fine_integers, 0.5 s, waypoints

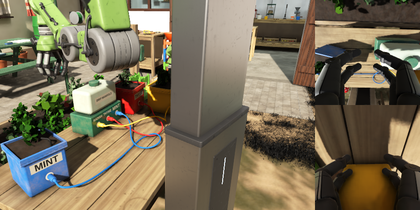R 404 -486 44, -4 16 -99, -97 -26 0, 70, tips 19 -43 147, 18 43 146, -18 42 147, -18 -44 146. L 500 131 287, 0 0 -100, 27 -96 0, 27, tips 18 22 146, 18 -22 147, -18 -21 146, -18 22 147. Base. Camera -419 568 542, 61 -69 -38, -75 -66 -1
40435,-48599,4388,-24035,18485,1972,7005,1852,-4315,14664,1842,4290,14644,-1842,4217,14663,-1843,-4395,14587,50002,13147,28716,-31114,-4306,11,2717,1841,2164,14628,1842,-2153,14697,-1842,-2134,14621,-1842,2178,14657,0,0,0

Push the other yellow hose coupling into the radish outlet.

40460,-49259,4225,-24125,18332,2078,7046,1851,-4332,14664,1842,4320,14646,-1842,4331,14682,-1842,-4262,14681,50004,13021,28731,-31112,-4302,10,2735,1837,2156,14628,1842,-2147,14702,-1842,-2157,14612,-1842,2208,14665,-5,-11,-8
